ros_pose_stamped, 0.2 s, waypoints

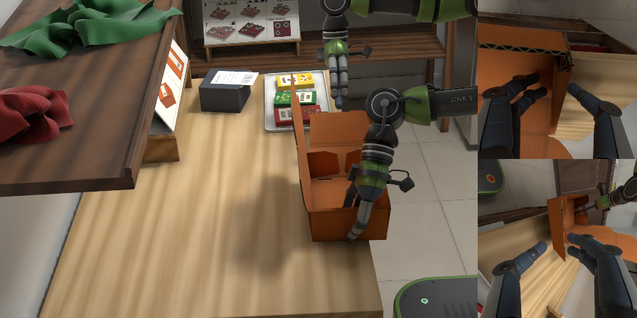R 385 -102 130, 3 83 -56, 2 56 83, 31, tips 0 -25 146, 12 23 147, -12 23 147. L 397 264 36, 31 1 -95, 3 100 2, 36, tips 0 24 145, 12 -35 146, -12 -23 147. Base. Camera 525 1422 912, 6 -85 -52, -100 -2 -8
right_pose: {position: {x: 0.3851, y: -0.1025, z: 0.1304}, orientation: {x: 0.018, y: 0.882, z: 0.470, w: 0.009}}
right_gripper: {position: 0.0307}
right_thumb: {thumb_x: 0.0000, thumb_y: -0.0248, thumb_z: 0.1456}
right_index: {index_x: 0.0115, index_y: 0.0232, index_z: 0.1465}
right_middle: {middle_x: -0.0115, middle_y: 0.0226, middle_z: 0.1465}
left_pose: {position: {x: 0.3966, y: 0.2641, z: 0.0363}, orientation: {x: 0.018, y: 0.988, z: 0.006, w: 0.156}}
left_gripper: {position: 0.0356}
left_thumb: {thumb_x: 0.0000, thumb_y: 0.0236, thumb_z: 0.1454}
left_index: {index_x: 0.0115, index_y: -0.0353, index_z: 0.1464}
left_middle: {middle_x: -0.0115, middle_y: -0.0229, middle_z: 0.1467}
base: {forward: 0.0000, left: 0.0000, turn_left: 0.000}

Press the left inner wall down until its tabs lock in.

right_pose: {position: {x: 0.3847, y: -0.1041, z: 0.1289}, orientation: {x: 0.019, y: 0.884, z: 0.468, w: 0.009}}
right_gripper: {position: 0.0310}
right_thumb: {thumb_x: 0.0000, thumb_y: -0.0250, thumb_z: 0.1460}
right_index: {index_x: 0.0115, index_y: 0.0238, index_z: 0.1464}
left_pose: {position: {x: 0.3963, y: 0.2694, z: 0.0359}, orientation: {x: 0.018, y: 0.988, z: 0.006, w: 0.156}}
left_gripper: {position: 0.0210}
left_thumb: {thumb_x: 0.0000, thumb_y: 0.0186, thumb_z: 0.1454}
left_index: {index_x: 0.0115, index_y: -0.0233, index_z: 0.1464}
left_middle: {middle_x: -0.0115, middle_y: -0.0179, middle_z: 0.1467}
base: {forward: -0.0001, left: -0.0001, turn_left: 0.000}
